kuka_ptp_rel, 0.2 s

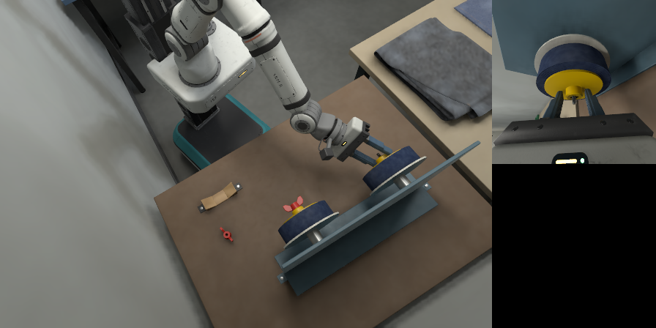R joints -1 32 109 -31 -36 84, 766 77 971, 89 31 -32, -13 -51 -85, 42. Torso joints 420. Camera 804 -323 1729, -34 18 -92, 69 71 -12

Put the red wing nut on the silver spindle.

PTP_REL {A1 -0.08, A2 -0.38, A3 0.77, A4 0.41, A5 -0.32, A6 -0.43}
